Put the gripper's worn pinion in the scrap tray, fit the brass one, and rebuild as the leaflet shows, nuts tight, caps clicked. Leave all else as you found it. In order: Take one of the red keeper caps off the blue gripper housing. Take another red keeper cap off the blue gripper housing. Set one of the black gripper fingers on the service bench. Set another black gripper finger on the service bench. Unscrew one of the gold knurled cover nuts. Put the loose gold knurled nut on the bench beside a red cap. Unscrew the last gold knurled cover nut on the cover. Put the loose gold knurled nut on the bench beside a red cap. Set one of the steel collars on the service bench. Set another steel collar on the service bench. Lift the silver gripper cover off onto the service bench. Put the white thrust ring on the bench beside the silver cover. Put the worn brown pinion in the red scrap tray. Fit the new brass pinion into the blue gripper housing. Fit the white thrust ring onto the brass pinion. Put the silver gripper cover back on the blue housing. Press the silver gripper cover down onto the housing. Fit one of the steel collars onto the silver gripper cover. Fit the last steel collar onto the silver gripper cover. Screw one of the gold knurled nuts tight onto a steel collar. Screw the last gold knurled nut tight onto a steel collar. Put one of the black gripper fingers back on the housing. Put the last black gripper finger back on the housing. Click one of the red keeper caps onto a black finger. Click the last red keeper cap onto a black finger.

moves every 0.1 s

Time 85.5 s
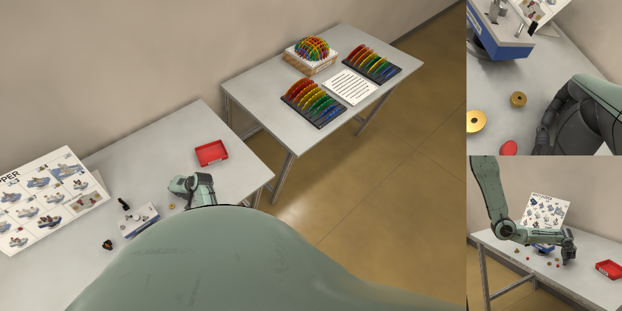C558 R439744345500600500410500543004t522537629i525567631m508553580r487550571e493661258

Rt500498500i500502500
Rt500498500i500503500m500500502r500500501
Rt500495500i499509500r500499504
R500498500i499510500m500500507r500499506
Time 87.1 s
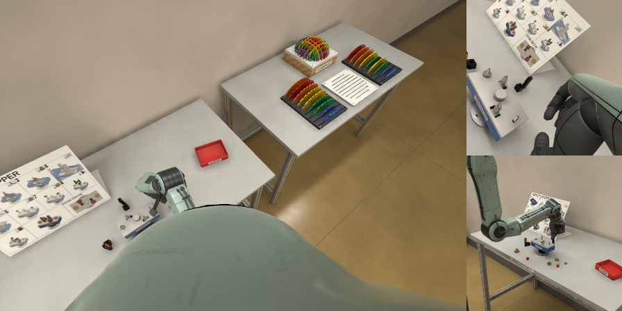C558 R419709328501600500410500543013t522534629i524579631m508553590r487549579e494662248

R458500468
R458500468
R458500468
R459501468
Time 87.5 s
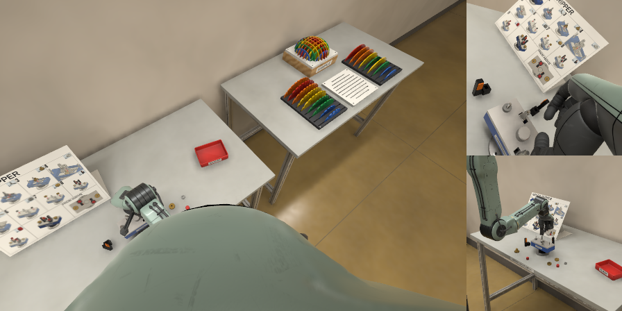C558 R400709314501600500410501544013t522534629i524579631m508553590r487549579e493662247

R460506469
R463513472
R478526484
R493535495
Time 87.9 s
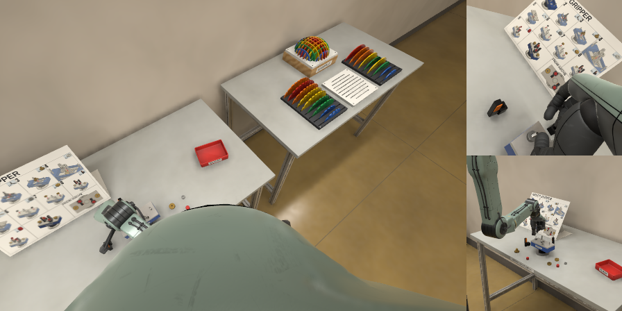C558 R388718304501600500410501543013t522534629i524579631m508553590r487549579e489661248

R501529500
R502518501
R501509501
hold
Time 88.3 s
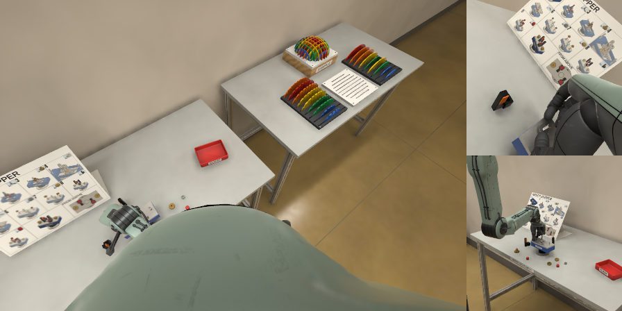C558 R388725304500600500410500543013t522534629i524579631m508553590r487549579e489661248

hold
hold
Rt500503500i500496500
Rt500504500i500494500
hold
